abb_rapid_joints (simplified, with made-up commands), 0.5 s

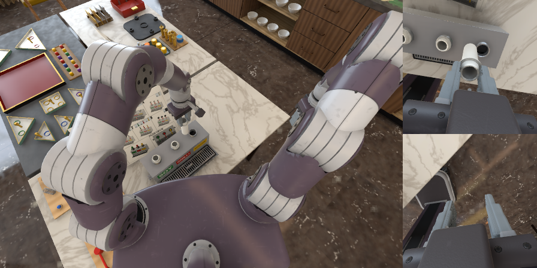R joints 45 30 8 109 0 33 -45, 334 -461 1067, -1 1 -100, 1 -100 -1, 48. L joints -28 25 28 91 -1 37 61, 418 -2 1049, -1 2 -100, 53 -85 -2, 30. Torso joints 839. Base. Camera 10 -18 1695, 46 -6 -89, -15 -99 0
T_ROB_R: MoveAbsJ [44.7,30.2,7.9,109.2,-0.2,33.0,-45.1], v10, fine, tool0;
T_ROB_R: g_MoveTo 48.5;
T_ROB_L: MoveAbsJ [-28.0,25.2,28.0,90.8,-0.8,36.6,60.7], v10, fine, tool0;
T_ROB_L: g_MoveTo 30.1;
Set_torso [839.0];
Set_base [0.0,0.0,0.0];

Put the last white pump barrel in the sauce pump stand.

T_ROB_R: MoveAbsJ [44.6,29.9,8.0,109.6,-0.2,32.8,-45.0], v60, fine, tool0;
T_ROB_L: MoveAbsJ [-27.8,24.8,28.2,91.2,-0.7,36.3,60.5], v60, fine, tool0;
T_ROB_L: g_MoveTo 24.2;
Set_base [15.5,-25.9,-1.0];
